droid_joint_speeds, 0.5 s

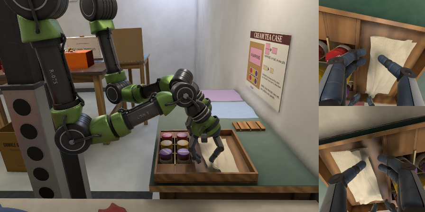R joints -13 -2 114 -13 -73 -162, 499 -149 56, 1 -1 -100, -100 9 -1, 25, tips 0 -22 146, 12 20 146, -12 21 146. L joints -31 5 106 -23 -77 -145, 497 20 56, 0 0 -100, 100 9 0, 26, tips 0 22 145, 12 -21 147, -12 -20 146. Torso joints 670. Base. Camera 411 -785 487, -8 93 -35, 100 7 -5

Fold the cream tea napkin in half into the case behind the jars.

[0.02, 0.18, 0.13, 0.03, -0.30, -0.08, 0.80, 0.000, 0.000, 0.000, 0.000, 0.000, 0.000, 0.000, 0.000, 0.000, 0.04, 0.16, 0.13, 0.04, -0.26, -0.15, 0.80, 0.000, 0.000, 0.000, 0.000, 0.000, 0.000, 0.000, 0.000, 0.000, 0.000, 0.000, 0.000, 0.000]
